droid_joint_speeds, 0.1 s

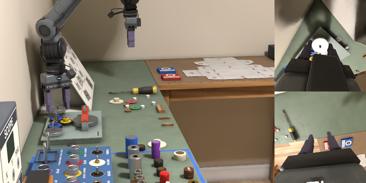R joints 38 57 -106 123 -43 -53 -44, 143 -229 182, 0 0 -100, 1 -100 0, 46. L joints 46 30 -94 54 -45 -14 49, 434 291 55, 0 0 -100, -86 -51 0, 55. Torso joints 716. Base. Camera 267 1793 526, -7 -96 -27, -100 8 -2

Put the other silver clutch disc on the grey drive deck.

[0.00, 0.00, 0.00, 0.00, 0.00, 0.00, 0.00, 0.51, -0.04, -0.10, -0.01, -0.19, 0.06, 0.06, -0.07, 0.52, 0.000, 0.000, 0.000, 0.00]
